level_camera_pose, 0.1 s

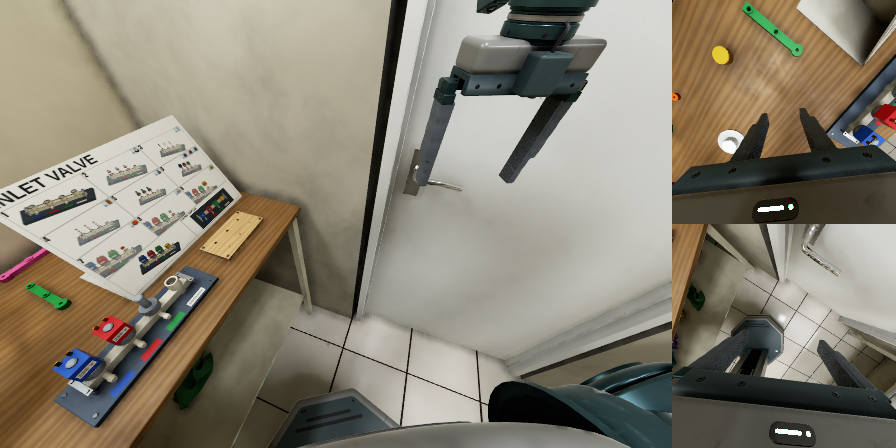R 204 197 300, 0 100 0, 100 0 6, 128. L -634 411 103, 1 100 1, 92 -1 39, 58. Base. Camera 512, 0 72 70, 100 0 0
R551549325500600500600500506128 L342603276501600501592499539058 B500500500

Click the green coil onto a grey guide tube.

L325605269500600500581500558058
